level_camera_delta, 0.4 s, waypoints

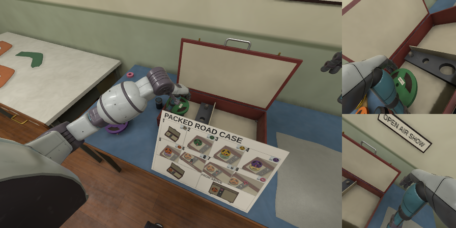R 461 238 303, 0 100 0, 39 0 92, 119, tips 21 -14 152, 30 130 154, 6 130 155. L 39 553 497, -7 100 6, -70 0 -71, 119, tips 21 20 148, 30 -137 149, 6 -137 151. Base. Head 23 52. Camera 653, 0 79 62, 100 0 0

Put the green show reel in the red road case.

R500500500 L500500500500500500490t500496503i500506503m500518504 B500500500
